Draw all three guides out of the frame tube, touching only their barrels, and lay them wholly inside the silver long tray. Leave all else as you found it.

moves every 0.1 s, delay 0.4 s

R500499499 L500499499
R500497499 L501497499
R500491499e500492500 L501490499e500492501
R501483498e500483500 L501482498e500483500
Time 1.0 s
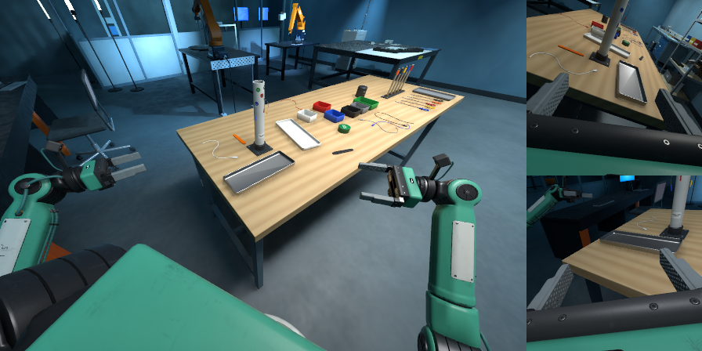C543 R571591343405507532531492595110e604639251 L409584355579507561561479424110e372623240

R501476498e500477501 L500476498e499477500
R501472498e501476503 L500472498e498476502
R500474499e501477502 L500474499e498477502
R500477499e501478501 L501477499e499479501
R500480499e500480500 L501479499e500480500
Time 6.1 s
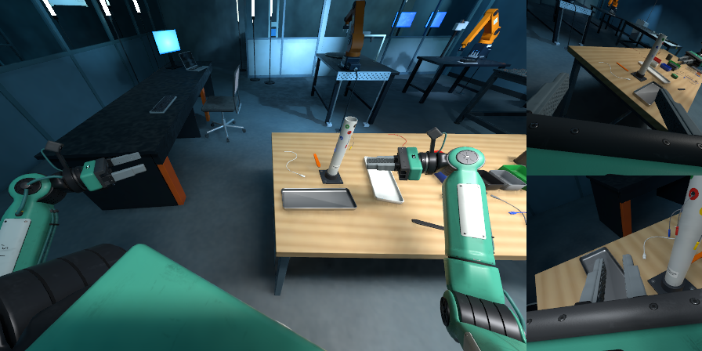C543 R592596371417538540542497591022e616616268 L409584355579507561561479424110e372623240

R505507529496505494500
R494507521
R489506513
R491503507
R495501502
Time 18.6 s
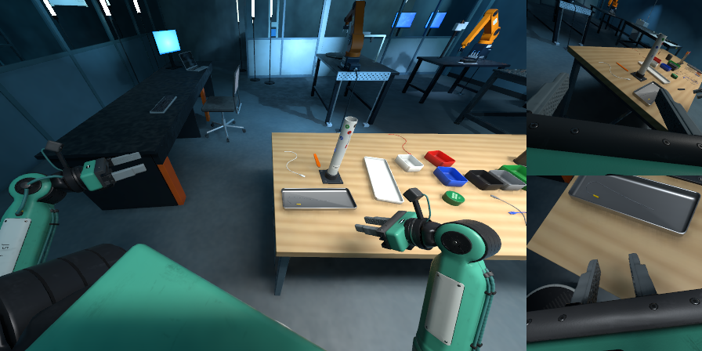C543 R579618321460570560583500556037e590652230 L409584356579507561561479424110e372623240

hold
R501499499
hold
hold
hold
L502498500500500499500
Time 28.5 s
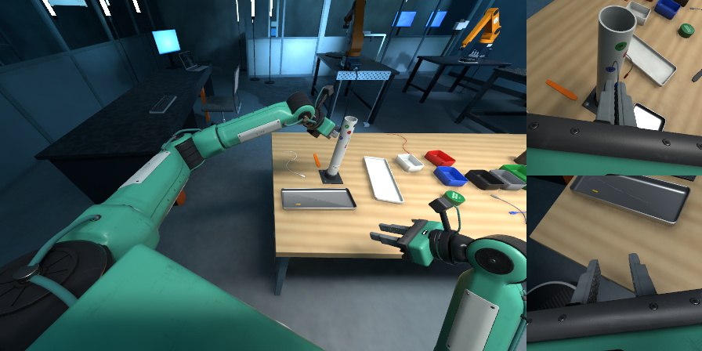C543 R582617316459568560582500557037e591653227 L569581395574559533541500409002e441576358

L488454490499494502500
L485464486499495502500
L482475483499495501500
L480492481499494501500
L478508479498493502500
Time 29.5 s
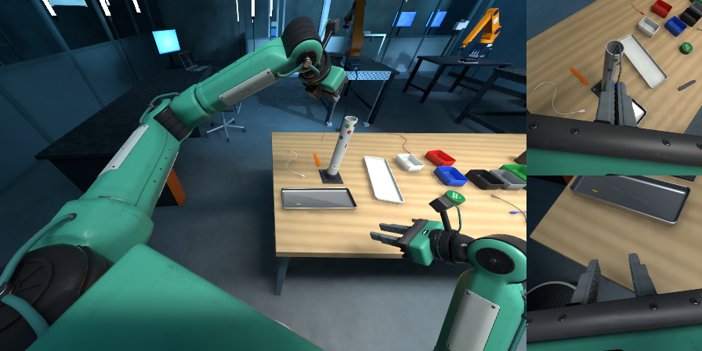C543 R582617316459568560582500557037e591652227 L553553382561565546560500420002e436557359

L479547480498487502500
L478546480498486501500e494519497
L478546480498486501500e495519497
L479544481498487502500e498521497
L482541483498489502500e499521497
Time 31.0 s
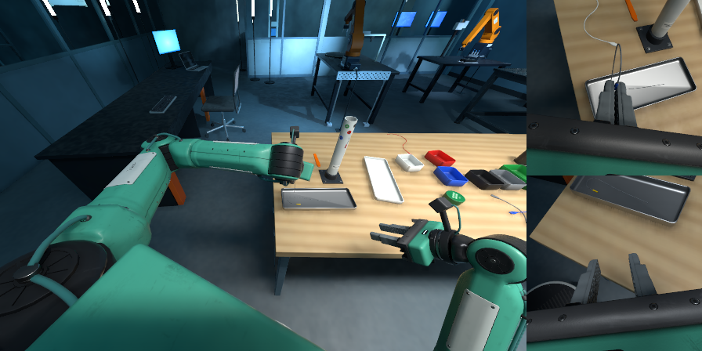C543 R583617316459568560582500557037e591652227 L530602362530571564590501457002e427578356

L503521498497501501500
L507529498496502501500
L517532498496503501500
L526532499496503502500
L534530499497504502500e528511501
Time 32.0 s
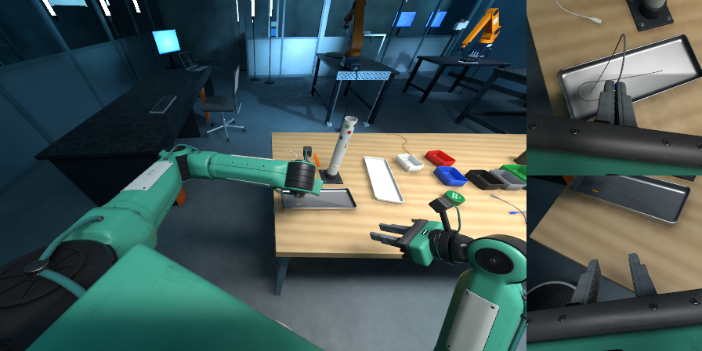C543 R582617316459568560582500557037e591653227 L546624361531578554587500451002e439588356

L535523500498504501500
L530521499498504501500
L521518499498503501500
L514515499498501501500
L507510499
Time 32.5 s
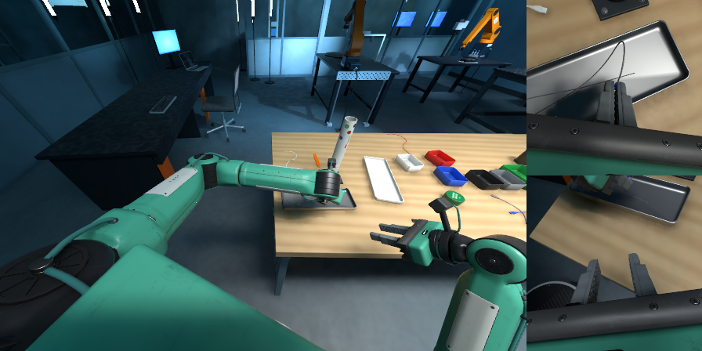C543 R582617316459568560582500557037e591653227 L567638362532582547583500445002e458595353

L503506499
L500502500500501500500
hold
hold
hold
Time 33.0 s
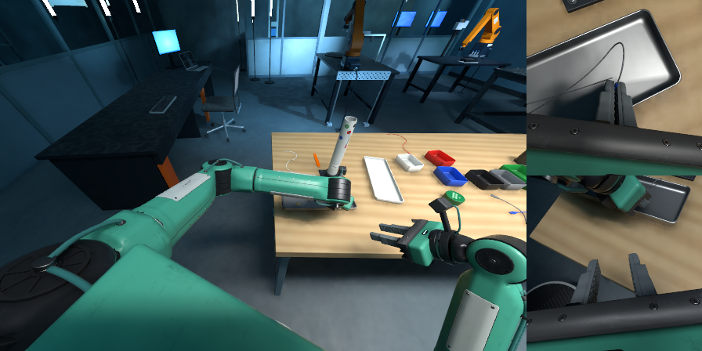C543 R582617316459568560582500557037e591653227 L574646362531584545582499443002e464598351

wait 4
L499499500500500500534
hold
hold
L499499499
hold
hold
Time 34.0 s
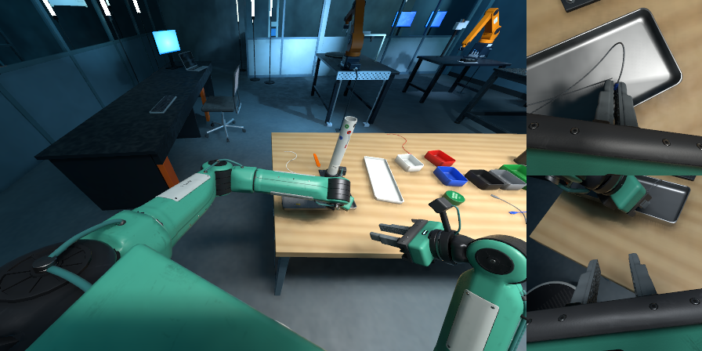C543 R582617316459568560582500557037e591653227 L574646362532584544582500442025e464598351

hold
hold
hold
hold
R505499500 L498492499
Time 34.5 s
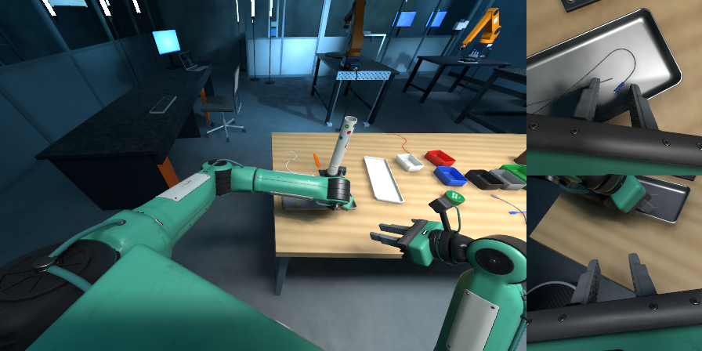C543 R582617316459568560582500557037e591653227 L574646362532584544582500442036e464598351

R513499501 L498484498501499499500
R524499502e519493498 L499473498502498498500e500487505
R534499504e534488491 L500464499504497498500
R540499504e534486492 L502460503506493497500
R539499504500501500500e524489497 L506461507507489496500
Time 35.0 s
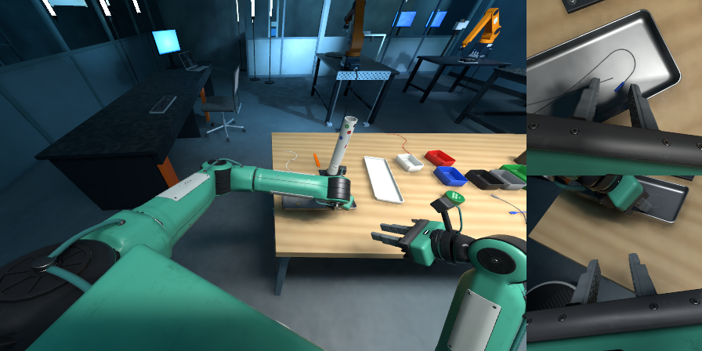C543 R585617316459568560582500557037e593652227 L574643362532584545582499443036e464596351

R529499503 L508462512508486495500
R517499502 L509463515509484495500
R507499501500500500500 L509463515509483496500e526472500
L509463515510483497500e528458501
R500499499 L508462516510483498500e528453499
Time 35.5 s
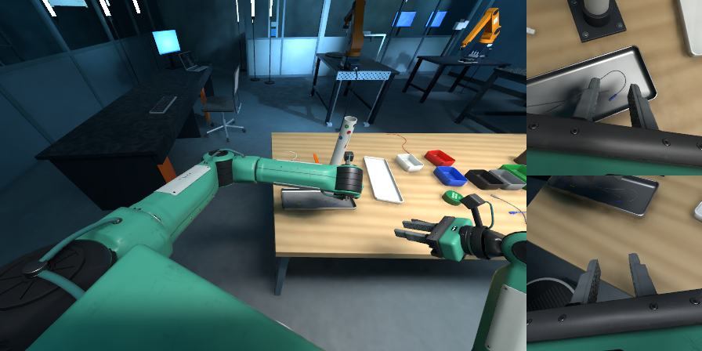C543 R603617318459568560583500556037e606647224 L576624365529576558590500456036e469588353

R499499499 L508464516510484498500e529454495
L507468518509486498500e526457493
Re500500501 L505475520508488499500e523461491
L503486524505492499500e515472493
L501496525503496499500e509488496
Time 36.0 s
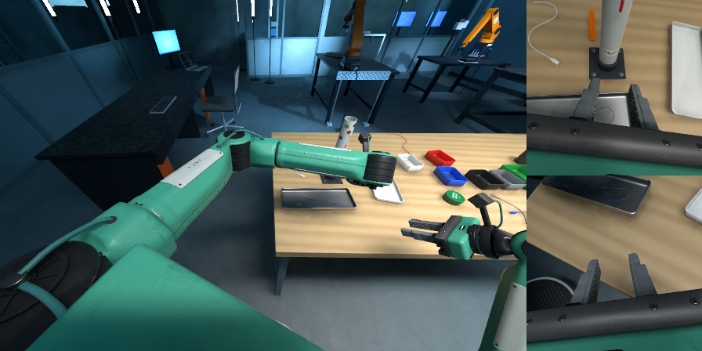C543 R606617319459568560583500556037e607646224 L581606373512564576599500485036e484568352

L499501521502499500500
L498502514
L499501506
hold
hold
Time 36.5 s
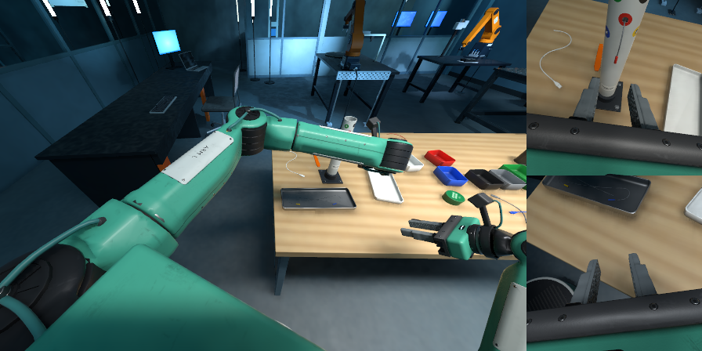C543 R606617319459568560583500556037e607646224 L583600385502556583600500498036e490556350

hold
hold
hold
R498499500
R497498501
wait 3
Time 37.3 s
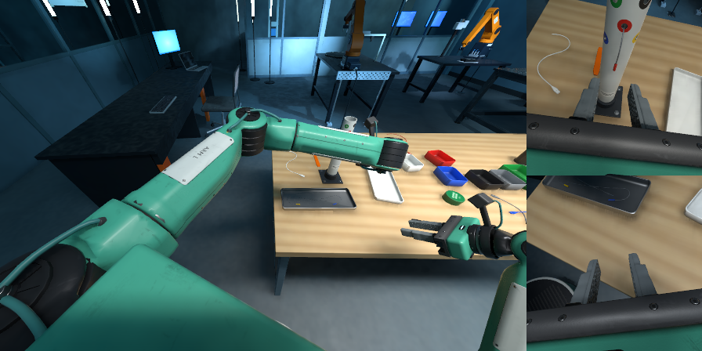C543 R606617319459568560583500556037e607646224 L584600387502556583600500498036e490556350

R499499499 L498500502500500500486
L498502506
L497505511
L498506514
L498505515
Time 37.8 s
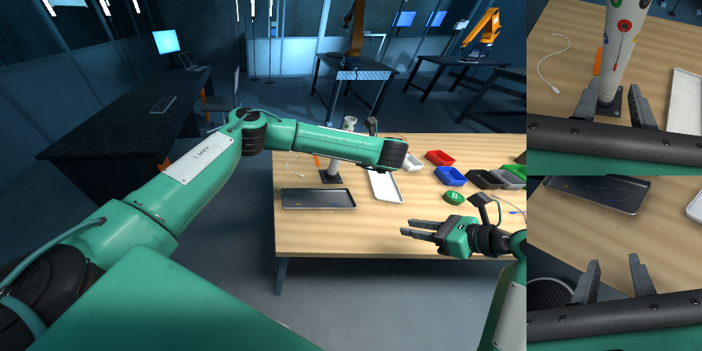C543 R605617319459568560583500556037e606646225 L584600387502556583600500498035e490556350

L498503513501501500500
L498500509
L499499505
hold
hold
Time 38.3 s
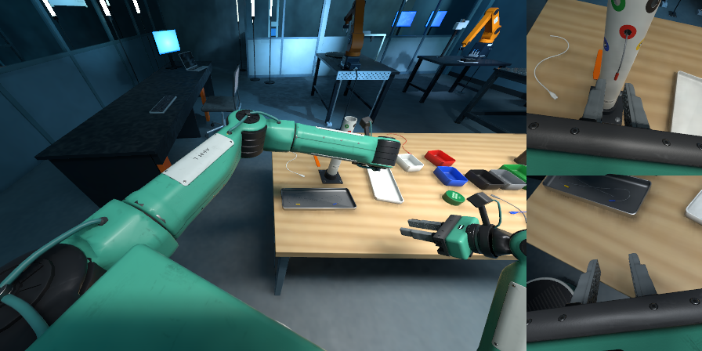C543 R605617319459568560583500556037e606646225 L583604394502556583600500498022e489558350

hold
L498498499500500500478
hold
hold
hold
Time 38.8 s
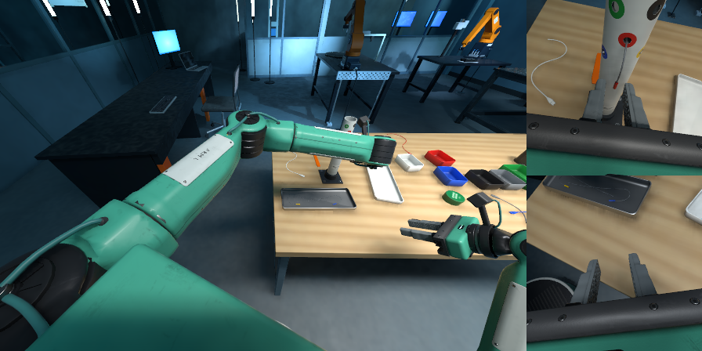C543 R605617319459568560583500556037e606646225 L583604396502556583600500497022e489559350

hold
L499496498
L499491495499501499500
L498484490
L498477486499501500500
L498470485498502500500
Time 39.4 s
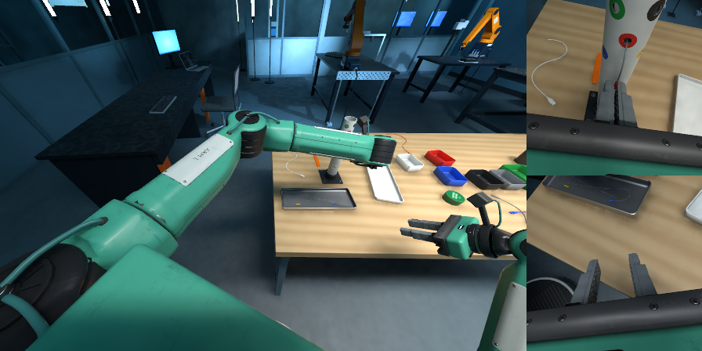C543 R605617319459568560583500556037e606646225 L583604396502556583600500497002e489558350

L498463486498503500500
L497456488498503500500
L498451488498504500500
L498448489498505500500
L497447489498505500500
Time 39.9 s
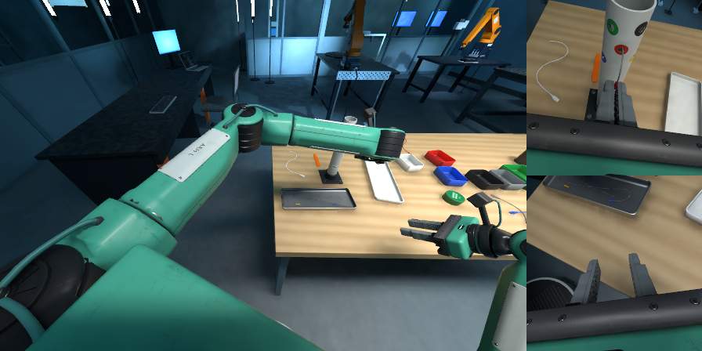C543 R605617319458568560583500556037e606646225 L583592390505557582600500494002e486551351

L497447490498504500500
L497448489499504500500
L497450487499505500500
L496454485498505500500
L495463481498504500500e497478494
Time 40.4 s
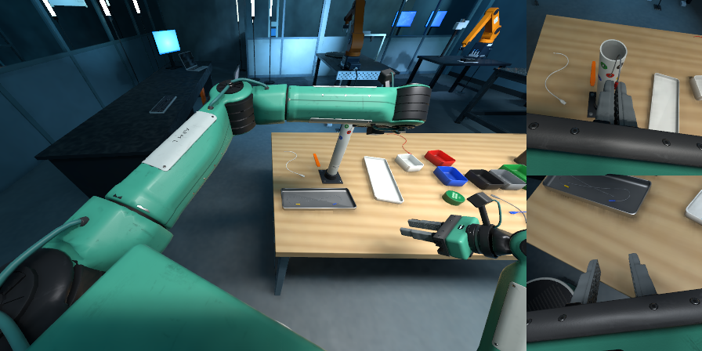C543 R605617319458568560583500556037e607646225 L583566384512560579599499485002e483537350

L494475478498504501500e496484496
L493492476498505501500
L493509478498506500500
L494528483498508500500
L496541489497510501500
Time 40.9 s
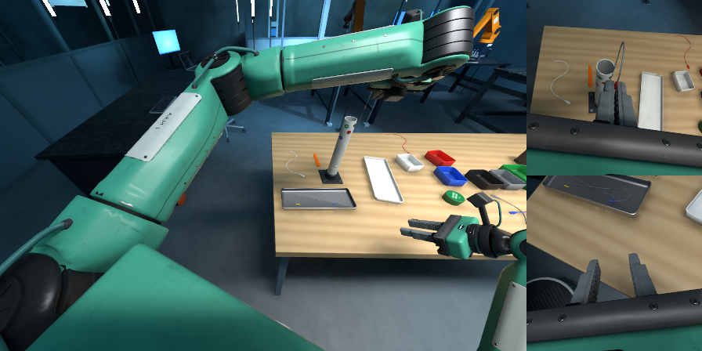C543 R605617319459568560583500556037e607646225 L581543376518563576597499477002e480526348

L497550493497512502500
L498553494498512501500
L498554494498512501500
L498554494498512501500
L498553494498513501500
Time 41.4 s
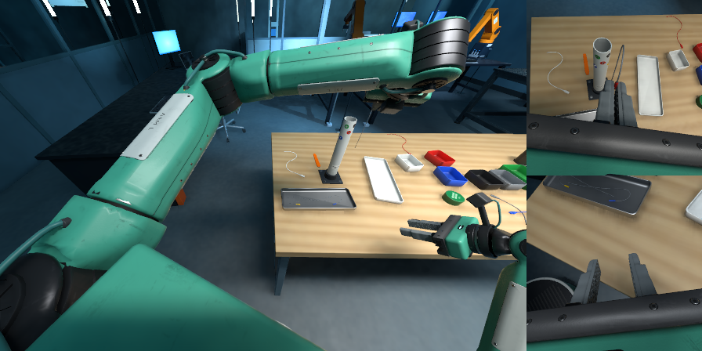C543 R605617319459568560583500556037e607646225 L579555367528566570593500463002e473534353

L498553494498513501500e484531507
L498551495498512501500e486527505
L498547495498511502500
L498535496499508501500
L499521497499505500500
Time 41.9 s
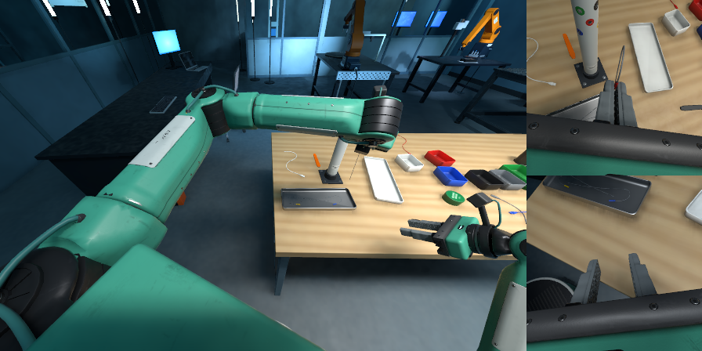C543 R605617319459568560583500556037e607646224 L579584364541569560582500443002e465551358

L499509498
L498503499
hold
hold
hold
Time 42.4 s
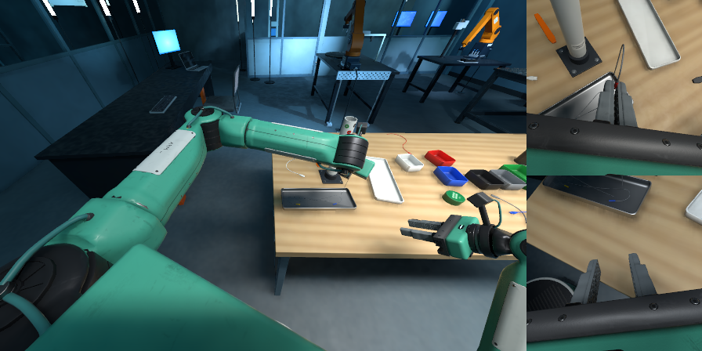C543 R605617319459568560583500556037e607646225 L578603362549571551573499432002e462560359

hold
hold
hold
L500503500500500501500
L500509500499498502500
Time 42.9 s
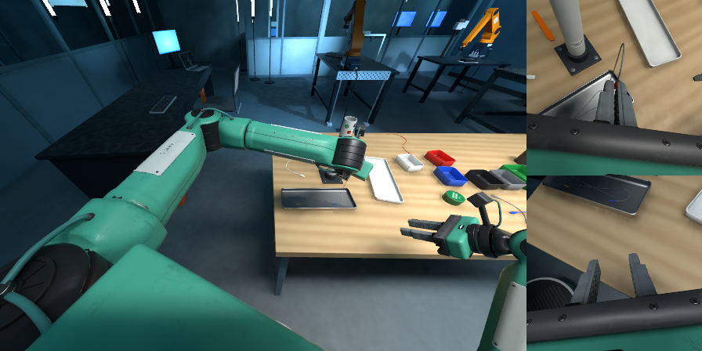C543 R605617319459568560583500556037e607646225 L578603362549571551573499432002e461560359

L498519499498496502500
L495526499498494502500
L487530499497492502500e502514499
L479531499497489503500e497512500
L472531499497487503500
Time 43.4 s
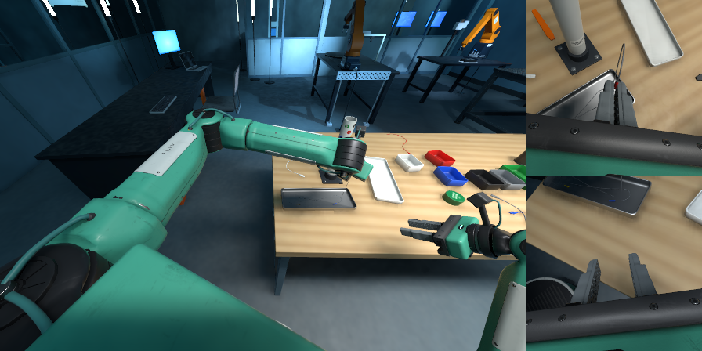C543 R605617319459568560583500556037e607646225 L578606363546572551574500433002e463562359

L469531498496485502500
L468531498496483502500
L468531499496483502500
L468530498496484502500
L467528498497485501500
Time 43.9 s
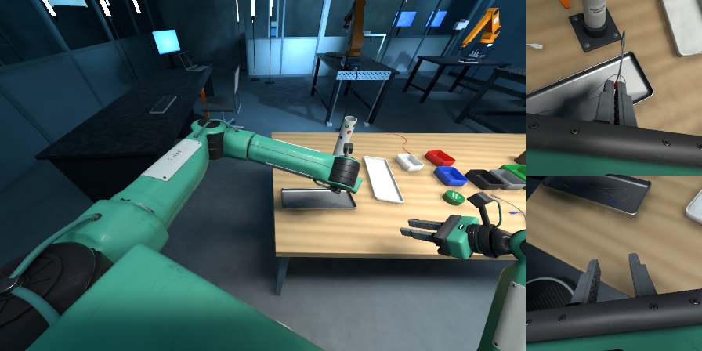C543 R605617319459568560583500556037e607646225 L569623362533577555585500448002e461570358

L469524499497487501500e487513499
L472521500497490501500e487510499
L480518499498493500500e490508499
L486515499498495500500e494510498
L493509499e497506499
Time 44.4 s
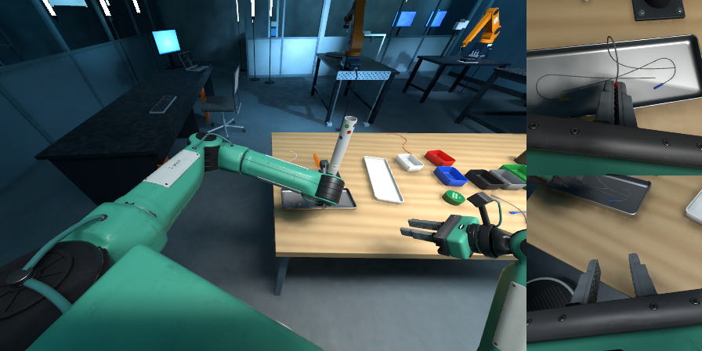C543 R605617319459568560583500556037e607646225 L552639362514582556597500475002e455580358

L496505499
L498502499500500500500
hold
hold
hold
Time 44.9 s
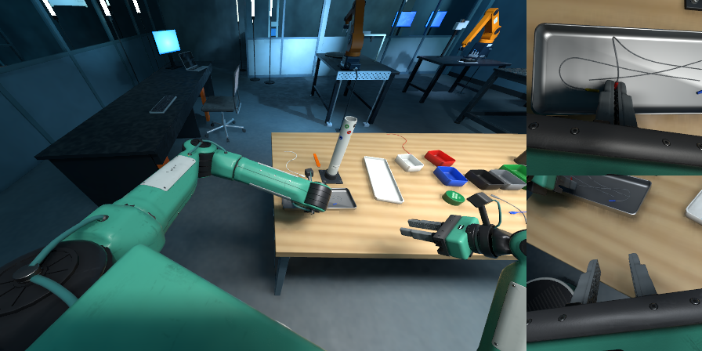C543 R605617319459568560583500556037e607646225 L545647362508584554599500485002e452583357

L499499500500500500534
hold
hold
L500499499
hold
hold
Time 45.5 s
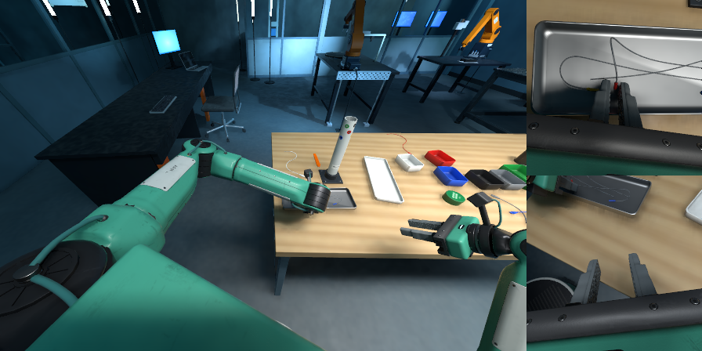C543 R605617319459568560583500556037e607646225 L544647362508584554599500485032e452583357

hold
hold
hold
L499494499
L499487498501500500500
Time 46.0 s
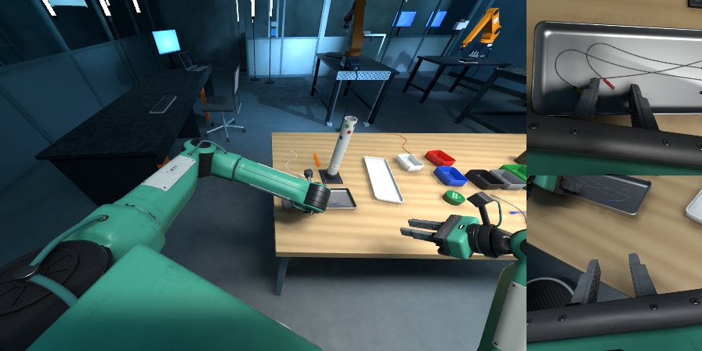C543 R605617319459568560583500556037e607646225 L544647362508584554599500485036e452583357

L498477498502500500500
L496470499503500499500
L492465506505500499500
L487464514507499499500
L483464523508499499500
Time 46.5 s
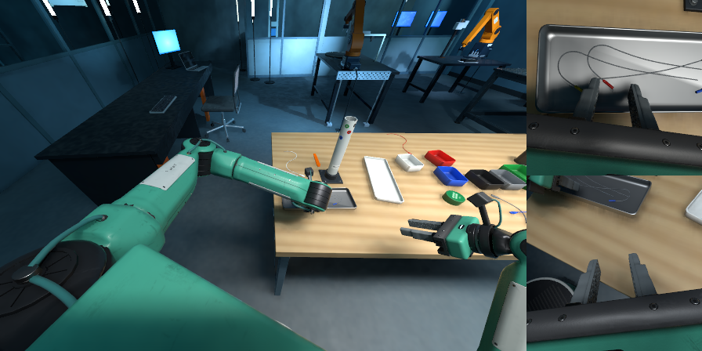C543 R605617319459568560583500556037e607646225 L544642361508583555599501485036e451581358

L480466529509500499500e475477503
L480468530509500499500
L482471527508500499500
L486478520506500499500
L491486512504500499500
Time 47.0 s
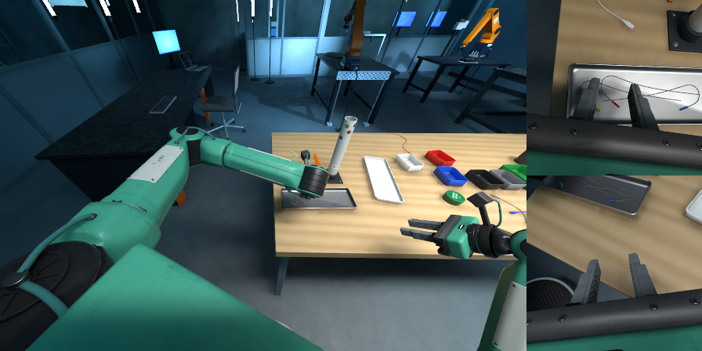C543 R605617319459568560583500556037e607646225 L537624371509575565599500485036e443571359

L496493505
L498497501501500500500
hold
hold
L500499499
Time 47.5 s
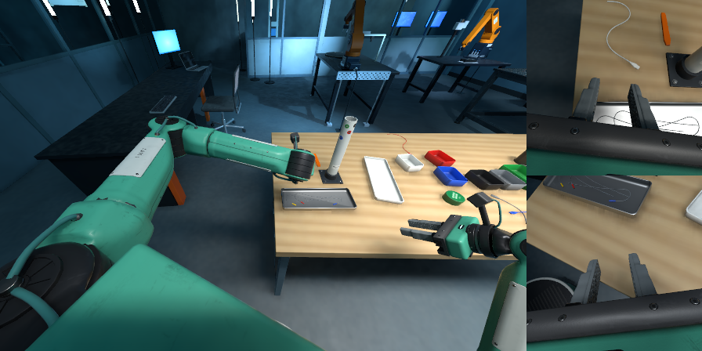C543 R605617319459568560583500556037e607646225 L532615380511569572599500485036e435565359

hold
hold
L500499499
hold
L500500499
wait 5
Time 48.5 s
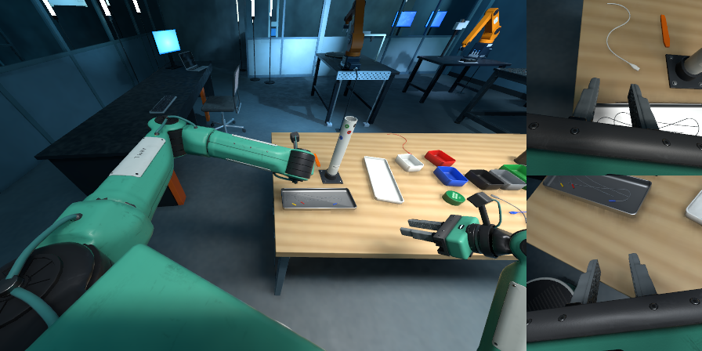C543 R605617319459568560583500556037e607646225 L532615380511569572599500485036e435566359

hold
hold
hold
hold
hold
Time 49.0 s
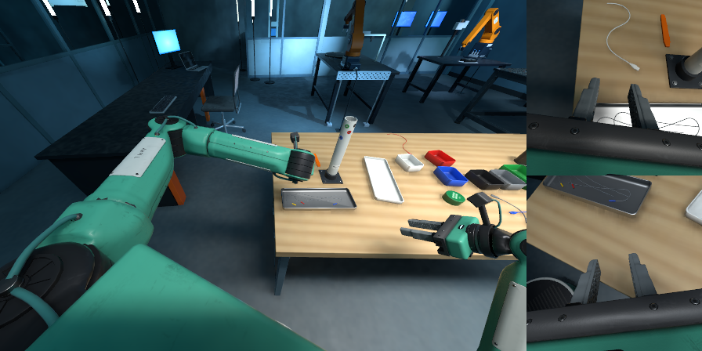C543 R605617319459568560583500556037e607646225 L532615380511569572599500485036e435566359

hold
hold
hold
hold
hold
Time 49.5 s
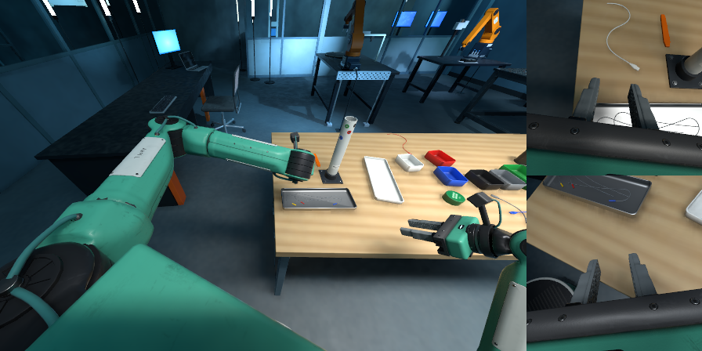C543 R605617319459568560583500556037e607646225 L532615380511569572599500485036e435566359

done
